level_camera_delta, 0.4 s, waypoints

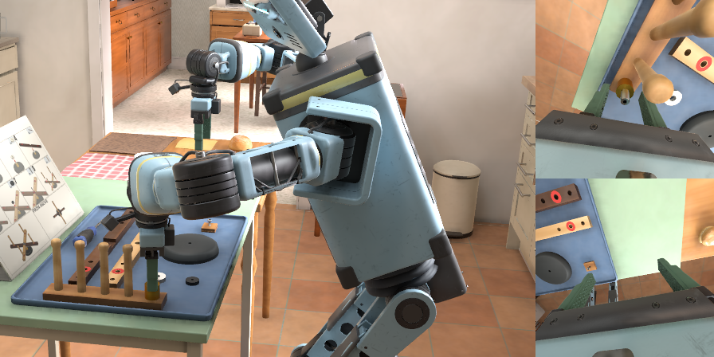R -155 557 1984, 0 100 0, 10 0 100, 110. L -211 694 1412, 0 100 0, -16 0 99, 52. Base. Camera 759, 1 32 95, 100 -4 0

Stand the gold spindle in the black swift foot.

R500500500500500500500 L500518500501499500500 B500500500
